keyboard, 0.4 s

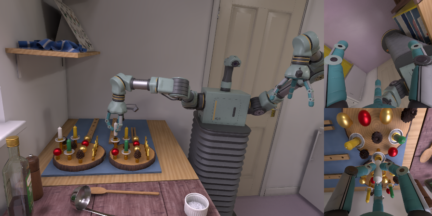R -205 388 942, -7 100 1, -41 -2 -91, 12, tips 0 -14 145, 12 6 146, -12 7 146. L 586 150 859, 0 100 0, -100 0 1, 142, tips 0 82 147, 71 -41 147, -71 -41 147. Base. Camera 568, 2 27 96, 100 -8 0

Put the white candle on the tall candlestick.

R> a1 f15 s1 x11
